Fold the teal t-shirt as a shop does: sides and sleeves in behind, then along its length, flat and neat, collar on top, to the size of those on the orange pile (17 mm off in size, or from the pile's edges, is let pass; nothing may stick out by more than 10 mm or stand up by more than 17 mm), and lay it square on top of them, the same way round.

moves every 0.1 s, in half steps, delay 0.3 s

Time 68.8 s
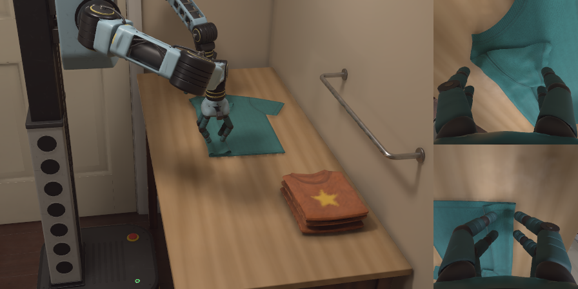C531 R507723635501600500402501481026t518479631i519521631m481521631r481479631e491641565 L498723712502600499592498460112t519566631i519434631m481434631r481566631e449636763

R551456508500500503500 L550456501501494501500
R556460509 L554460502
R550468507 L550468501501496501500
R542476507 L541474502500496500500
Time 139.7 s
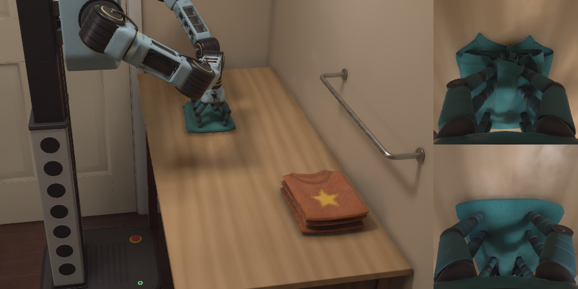C531 R504736677500600500402500481068t519458631i519542631m481543631r481458631e490663603 L498735704500600500598500519039t518530631i519474630m481471631r481529631e457642755

Rt500501500
L499500499i500499501m500501500r500499500
Rr500500501 Lt500505500i500493501m500496500r500505500
Rm500500501 Lt500511500i500485501m500488500r500512500
R497502497 Lt500514500i500483500m500486500r500515500
Lt500512500i500486500m500486500r500514500
Rt499500500 Lt500509500m500489500r500511500
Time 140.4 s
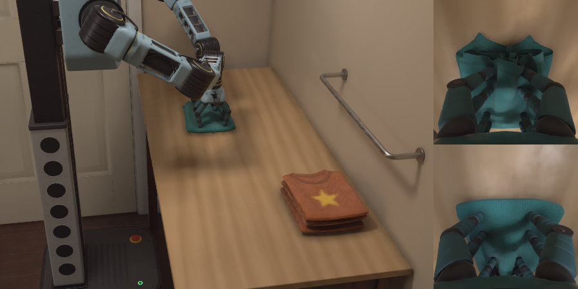C531 R504736677500600500402500481068t519458631i519542631m481543631r481458631e490663603 L499735704500600500598500519044t518532631i519471631m481469631r481531631e457642755

Lm500491500r500509500
Rm500500499 Lt501504500
Lt501502500
Lt500499500i500503500m500502500r500498500
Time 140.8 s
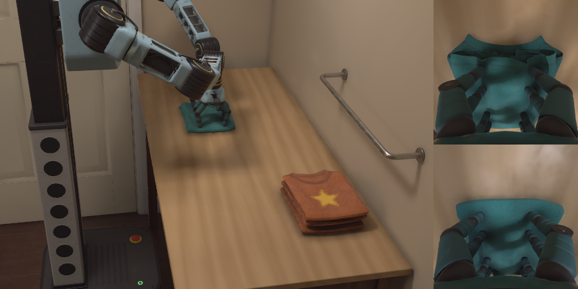C531 R504736677500600500402500481068t518458631i519542631m481542632r481458631e490663603 L499735704500600500598500519073t518546631i519457631m481456631r481544631e457642755

Lt500492500i500510500m500511500r500489500
Lt500486500i500518499m500520499r500480499
Rt501500500 Lt500486500i500520498m500522499r500478499
Lt500489499i500514498m500516498r500484498
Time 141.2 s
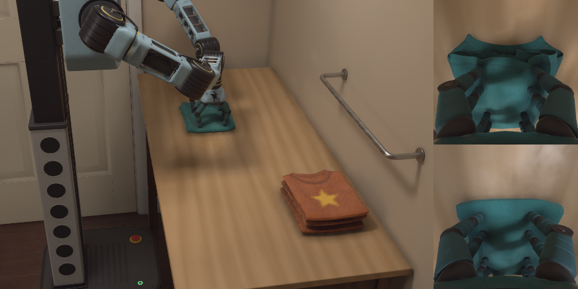C531 R504736677500600500402500481068t518458631i519542631m481542631r481458631e490663603 L498735704500600500598500519071t519546631i519459631m481454631r481545631e457642755

Lt500491499i500508499m500510499r500490499
Lt500493499
Lt500496500m500503500
Lr500498500
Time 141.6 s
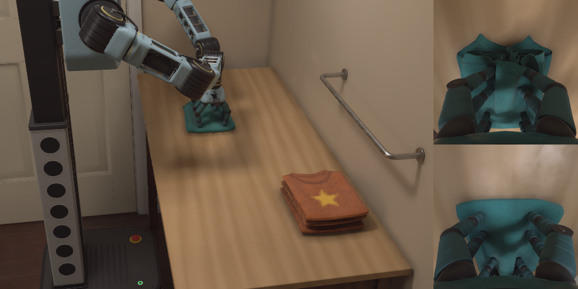C531 R504736677500600500402500481068t519458631i519542631m481542631r481458631e490663603 L499735704500600500598500519038t519531630i519476630m481473630r481527630e457642755

Li500500501
Lm500501501r500499501
Rm500500501 Li500499501m500500501r500500501
Rr500500499
hold
Rt499500500 Lt500500501
Lt500503501i500498500m500498500r500502500
Lt500517501i500486502m500486501r500514501
Li500486501
Rm500501500r500500501 Li500487501m500487500r500513500
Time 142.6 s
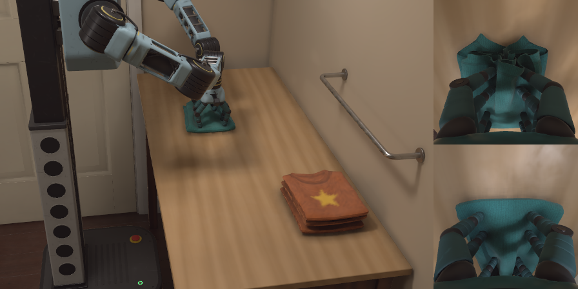C531 R504736677500600500402500481068t518458631i519542631m481542632r481458630e490663603 L499735704500600500598500519036t519528631i519476631m481473631r481527631e457642755

Li500489499m500491499r500509499
Rt501500500m500501499
Rm500500499
Lr500502500
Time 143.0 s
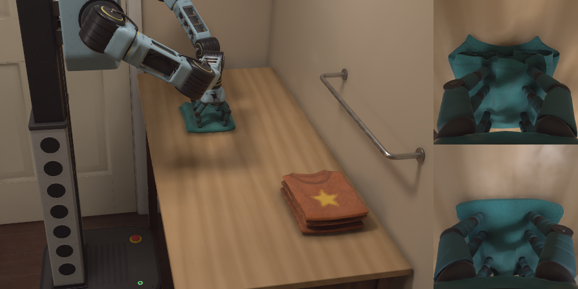C531 R504736677500600500402500481068t518458631i519542631m481542632r481458631e490663603 L498735704500600500598500519064t519543632i519463632m481461631r481539631e457642755

hold
hold
Rt500498500m500501500r500499500
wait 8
R498502496 L497500497
R495502493 L494500495
R491502489 L490502491
R485502487 L485502487
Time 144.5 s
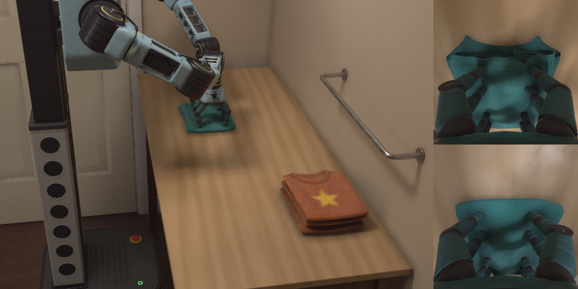C531 R504736677500600500402500481069t519457631i519542631m481542631r481457631e490663603 L498735704500600500598500519069t519544631i519458631m481458631r481542631e457642755

R479502481 L481500483
R476502479 L478500480
R472502475r500501500 L473500476
R467502471 L469502472
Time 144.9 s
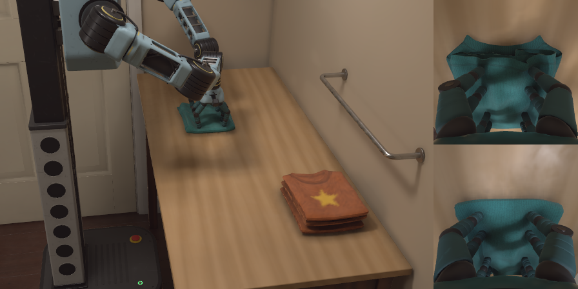C531 R502736675500600500402500481069t519456631i519542631m481542631r481456631e491663601 L497735702500600500598500519070t519544631i519458631m481458631r481543631e457642755

R464502468 L467502468
R463504467 L465500467
R463502467 L463500467
R463502467 L463500467
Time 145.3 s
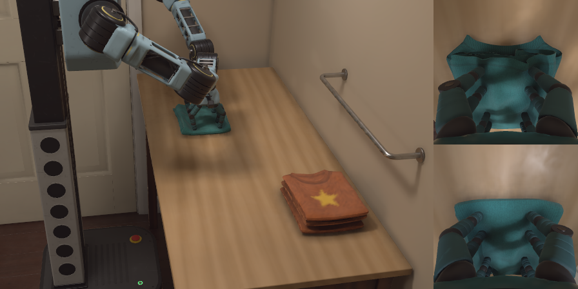C531 R497736671501600501402501481069t519456631i519542631m481542631r481456631e491664596 L492735698500600500598500519070t519544631i519458631m481458631r481543631e457643755

R463502467 L463502467
R463502467 L464502468
R463504467 L463502467
R461502468 L463500467
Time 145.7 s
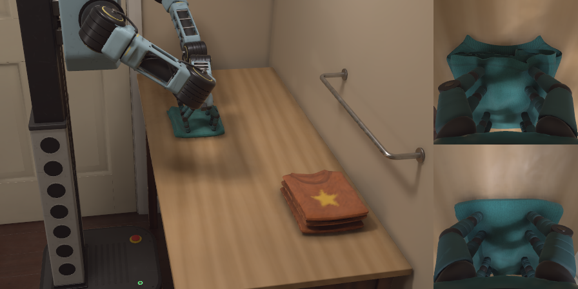C531 R493736667501600501402501481069t519456631i519542631m481542631r481456631e490665591 L487735694501600500598499519070t519544631i519458631m481458631r481543631e457644754

R461502465 L463500467
R460502467 L463502467
R463504467 L463502467
R463502467 L463502467
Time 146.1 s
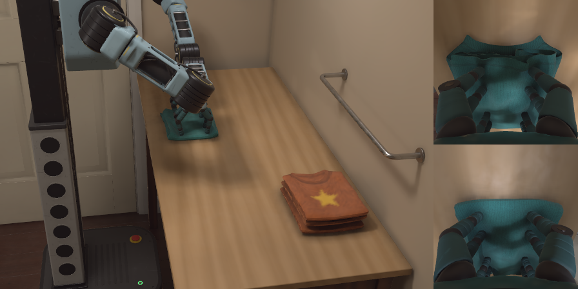C531 R487736662501600501402501481069t519456631i519542631m481542631r481456631e490665587 L482735689501600500598499519070t519544631i519458631m481458631r481543631e458645753

R463502467 L463502470
R461502468 L463502470
R461504468 L463502467
R461502468 L463502467
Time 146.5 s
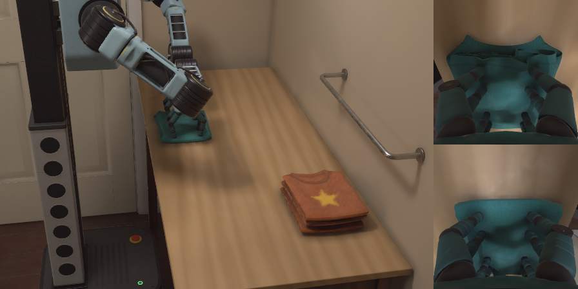C531 R481736656501600501402501481069t519456631i519542631m481542631r481456631e489666582 L476735684500600500598499519070t519544631i519458631m481458631r481543631e459647751

R463502467 L463502467
R463502467 L463502467
R463504467 L463502470
R464502471 L466502472
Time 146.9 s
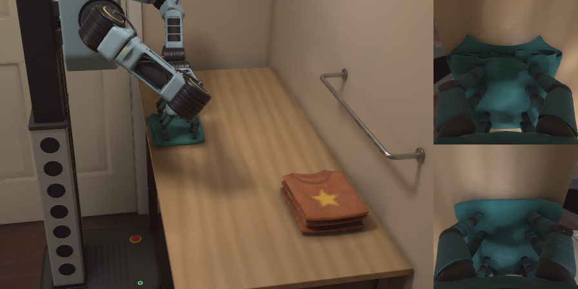C531 R476736653501600501402501481069t519456631i519542631m481542631r481456631e488666578 L471736680501600500598499519070t519544631i519458631m481458631r481543631e460650748

R467502474 L470502473
R472502478 L475502477
R478502480 L478502480
R482502484 L482502484
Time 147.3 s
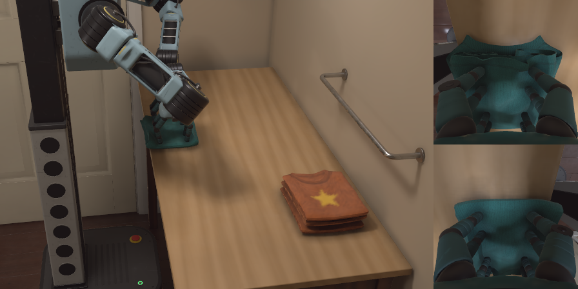C531 R471736648500600501402501481069t519456631i519542631m481542631r481456631e486667574 L466736675500600500598500519070t519544631i519458631m481458631r481543631e461652746

R487502488
L491502495
hold
hold
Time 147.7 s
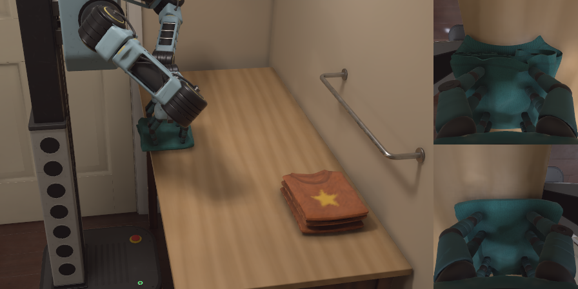C531 R469736645500600500402501481069t519456631i519542631m481542631r481456631e485667572 L463736673500600500598500519070t519544631i519458631m481458631r481543631e461654744

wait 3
R496498499 L499496499
R496492499 L499490499
R497482500 L499480499
R499472499 L499472499
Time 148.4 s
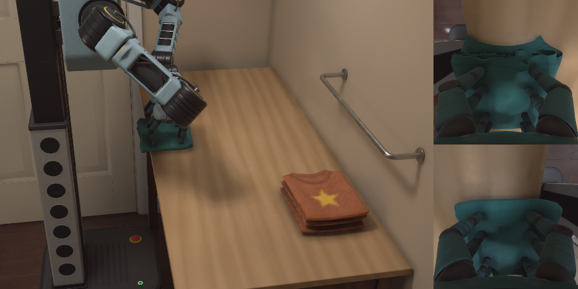C531 R468736645500600500402500481069t519456631i519542631m481542631r481456631e485667572 L463736672500600500598500519070t519544631i519458631m481458631r481543631e461654744

R499468499 L499468499
R499466499499500499500 L500466500
R497466500500500497500 L499466499500500497500
R497466500500500494500 L497466500500498494500
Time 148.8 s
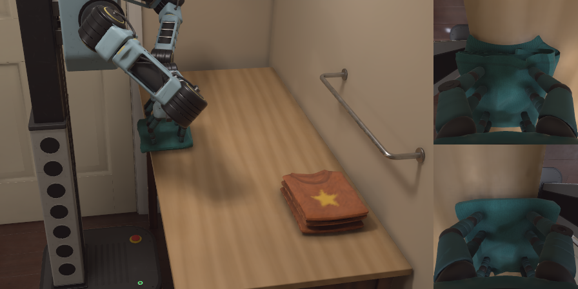C531 R468732645500600500402500481070t519456631i519542631m481543631r481457631e486666571 L463732672500600500598500519070t519544631i519458631m481458631r481543631e462652744

R497476500
L497486500501500496500
R500494500500500497500
hold
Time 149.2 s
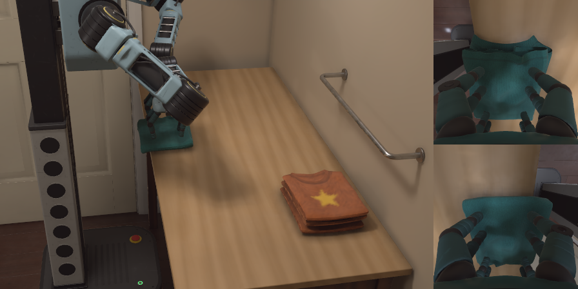C531 R468728645502600500402502481070t519456631i519542631m481543631r481457631e487665572 L463727672502600500598498520070t519544631i519458631m481457631r481543631e462650745

hold
hold
hold
R500500500 L500500500
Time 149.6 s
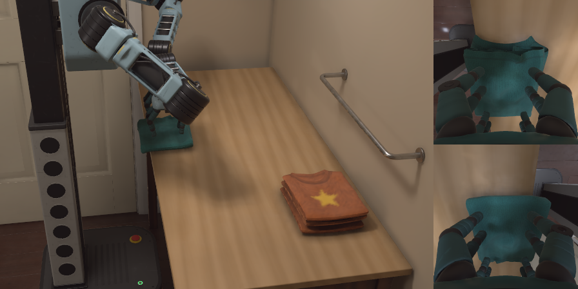C531 R468726645503600500402503481070t519456631i519542631m481543631r481457631e487665572 L463726672503600500598497519070t519544631i519458631m481457631r481543631e462650745

R501500501 L503500500 B498500500
R504500501 L504500501 B497500500
R507498501 L506498502 B496500500
R509498502 L509498502 B495500500
R511500502 L513500503 B494500500
R514500502 L516500503 B494500500
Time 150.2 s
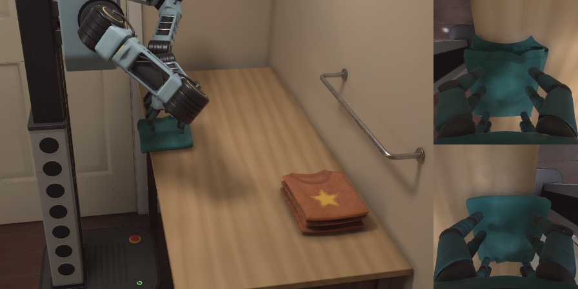C531 R468726645503600500402503480070t519456631i519542631m481543631r481457631e486664572 L463726672503600500598497519070t519544631i519458631m481457631r481543631e461650745

R519500503 L519500503 B493500500
R521500503 L521500503 B491500500
R523500504 L523498504 B490500500
R523498504 L523498504 B490500500
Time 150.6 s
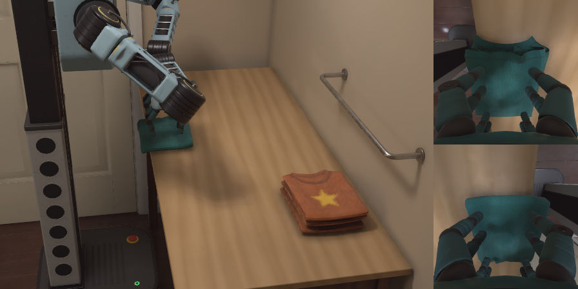C531 R468727645503600500402503481070t519456631i519542631m481543631r481457631e484664571 L463726672503600500598497519070t519544631i519458631m481457631r481543631e458649745

R527498505 L527498505 B489500500
R532498507 L532500507 B488500500
R532500507 L532500507 B487500500
R533498508 L533500508 B486500500
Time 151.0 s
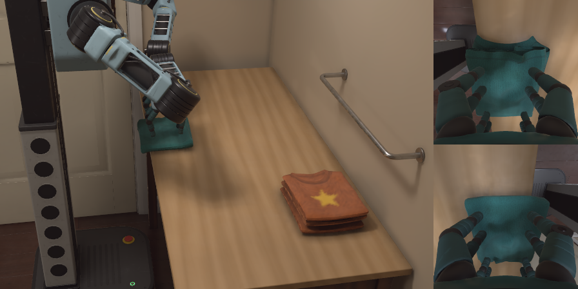C531 R467726645503600500402503480070t519456631i519542631m481543631r481457631e480663570 L462726672503600501598497519070t519544631i519458631m481457631r481543631e454649744

R536500508 L534498506 B486500500
R537498506 L537498506 B485500500
R540500506 L539500508 B485500500
R540500506 L542500507 B484500500
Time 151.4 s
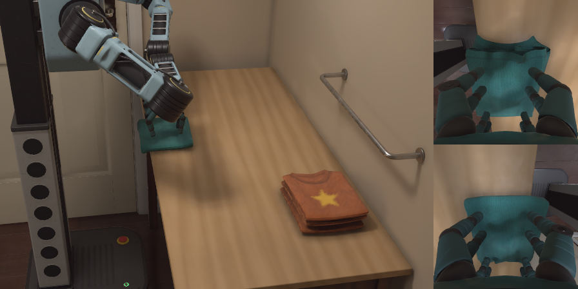C531 R467726645503600500402503481070t519456631i519542631m481543631r481457631e475662570 L462726672503600501598497519070t519544631i519458631m481457631r481543631e449648744

R542498507 L542498507 B484500500
R543498509 L543498509 B484500500
R543498509 L545498510 B483500500
R545500510 L545500510e508490494 B483500500
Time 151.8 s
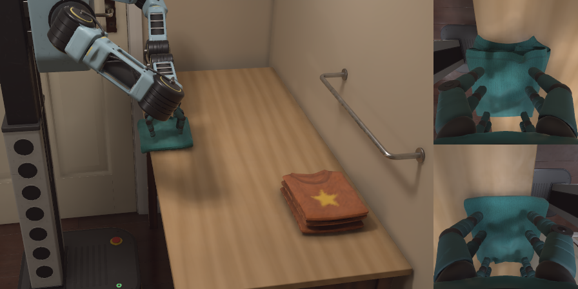C531 R467727645503600500402503481070t519456631i519542631m481543631r481457631e470661569 L462726672503600500598497519070t519544631i519458631m481457631r481543631e443647742

R545498510 L543498509 B483500500
R545498510 L544498507 B483500500
R546498509 L546500509 B482500500
R546498509 L546498509 B482500500
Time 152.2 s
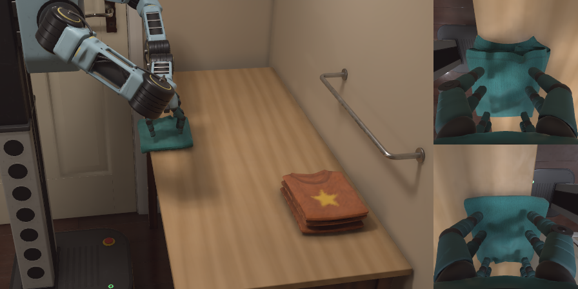C531 R467727645503600500402503480070t519456631i519542631m481543631r481457631e464660569 L462726672503600501598497519070t519544631i519458631m481457631r481543631e437646740

R544498507 L545498510 B482500500
R546498509 L545498510 B483500500
R546500509 L546500509 B483500500
R545500510 L546500509 B483500500
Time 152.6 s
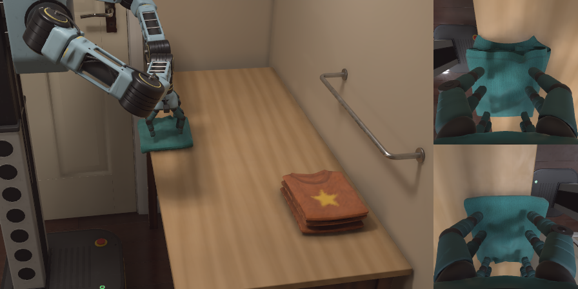C531 R467726645503600500402503481070t519456631i519542631m481543631r481457631e457659570 L462726672503600500598497519070t519544631i519458631m481457631r481543631e430645737

R543500509 L544498507 B484500500
R542498507 L540498509 B484500500
R542498507 L540498509 B484500500
R539498508 L540500509 B485500500
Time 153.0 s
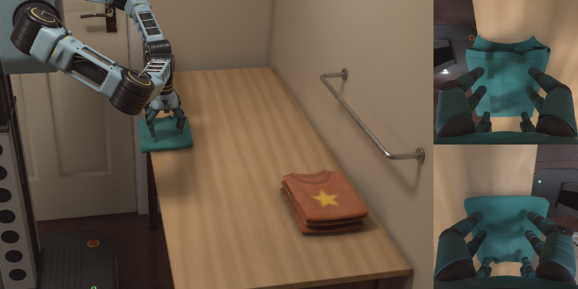C531 R467727645503600500402503480070t519456631i519542631m481543631r481457631e451658571 L462726672503600500598497519070t519544631i519458631m481457631r481543631e424645734

R536498508 L539498508 B486500500
R537500506 L539498508 B486500500
R537500506 L534498506 B486500500
R532498507 L533498505 B487500500
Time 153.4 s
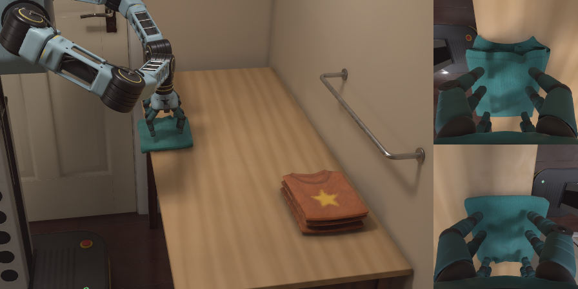C531 R467726645503600500402503481070t519456631i519542631m481543631r481457631e446657572 L462726672503600500598497519070t519544631i519458631m481457631r481543631e419645731

R530498505 L530498505 B488500500
R527498505 L529500507 B489500500
R527498505 L527500505 B490500500
R524498506 L524500506 B491500500
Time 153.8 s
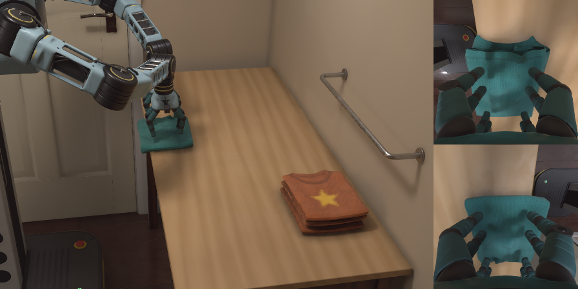C531 R467727645503600500402503481070t519456631i519542631m481543631r481457631e441657574 L462726672503600500598497519070t519544631i519458631m481457631r481543631e415645727

R523498504 L523498504 B492500500
R520498504 L519498503 B493500500
R517498502 L516498503 B494500500
R514498502 L514498502 B494500500
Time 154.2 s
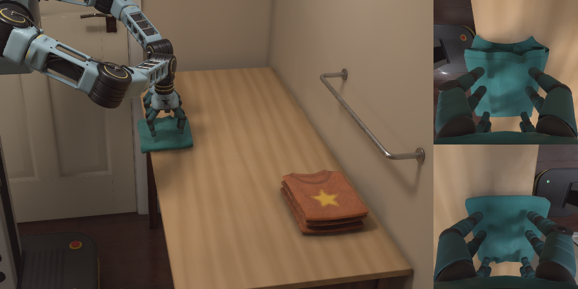C531 R468727645503600500402503481070t519456631i519542631m481543631r481457631e437656575 L463726672503600500598497519070t519544631i519458631m481457631r481543631e412645725

R511500502 L511500502 B495500500
R509498502 L509498502 B497500500
B498500500
R504500501 L504500501
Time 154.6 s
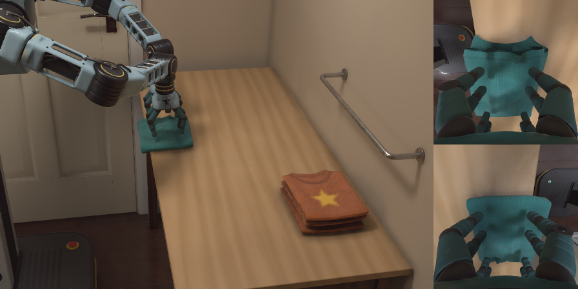C531 R468726645503600500402503481070t519456631i519542631m481543631r481457631e435656577 L463726672503600500598497519070t519544631i519458631m481457631r481543631e410645723

hold
hold
hold
hold
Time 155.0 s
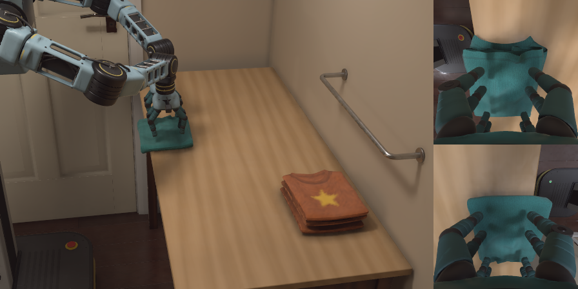C531 R469727645503600500402503481070t519456631i519542631m481543631r481457631e435656577 L464726672503600500598497519070t519544631i519458631m481457631r481543631e409646722

L497498500
Re501504501 Le500504500
R499496499e503508500 Le501508501
Re504514498 Le502512504
Re505518497 L499496499e502516504
Re505522497 Le502520507
Re507526495 Le502524507
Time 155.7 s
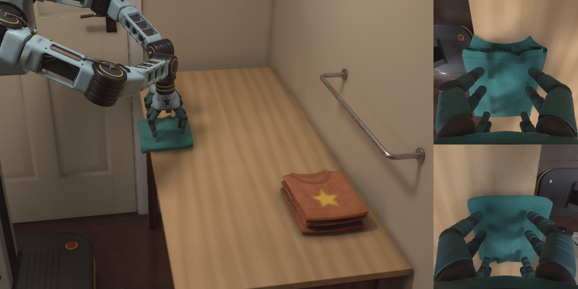C531 R469726645504600500402504481070t519456631i519542631m481543631r481457631e435657577 L464726672503600500598497519070t519544631i519458631m481457631r481543631e410646723

Re507530495 Le500528508
Re508532497 Le500528508
Re508532497 Le502530507
Re508534497 Le502530507
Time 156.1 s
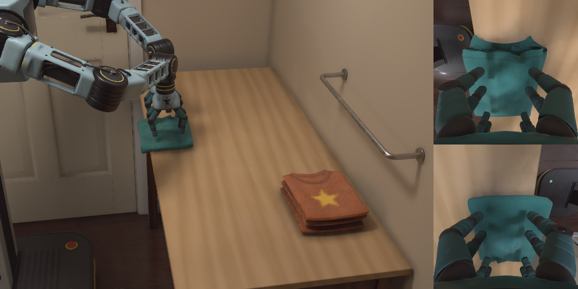C531 R469726645504600500402504481070t519456631i519542631m481543631r481457631e436661575 L464726672503600500598497519070t519544631i519458631m481457631r481543631e410650724

R497498500e507534498 Le502532507
Re507534498 Le500532506
Re507534501 Le502532504
Re507534501 Le502532504
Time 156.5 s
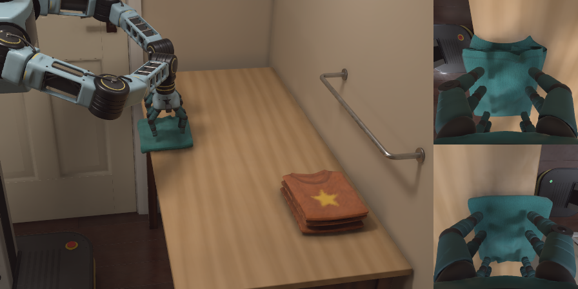C531 R469726645504600500402504481070t519456631i519542631m481543631r481457631e437666574 L464726672503600500598497519070t519544631i519458631m481457631r481543631e410654726

Re507534501 Le502532504
Re507534501 Le502534504
Re506532502 L499500501e501532501
R499500499e504528504 Le501528501
